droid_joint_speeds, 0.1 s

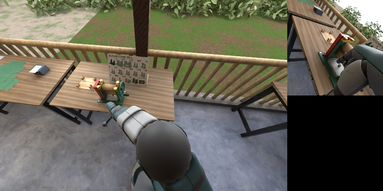R joints -101 37 108 -11 13, -82 599 965, -16 13 -98, -2 99 14, 70, tips 15 -12 123, 15 104 124, 6 43 74. Torso joints 690. Base. Head 60 57. Camera -25 234 1628, 27 47 -84, 86 -50 0

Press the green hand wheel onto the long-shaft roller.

done
